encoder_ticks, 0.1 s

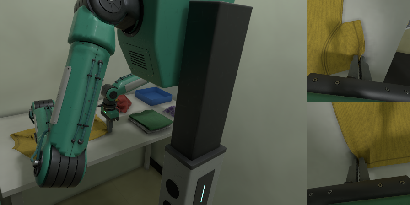R joints 50 10 -101 89 50 -74 -2, 396 52 17, -1 0 -100, 100 0 -1, 4. L joints -23 24 1 114 22 -90 -81, 317 363 27, 0 0 -100, -100 0 0, 4. Torso joints 819. Base. Camera -491 520 603, 70 -60 -38, -62 -78 9
2618,2163,896,3058,2613,1204,2029,4,1790,2318,2059,3350,2303,1023,1127,4,819,0,0,2048

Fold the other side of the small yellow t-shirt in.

2624,2166,900,3066,2619,1197,2029,0,1807,2327,2062,3373,2314,985,1137,6,819,0,0,2048
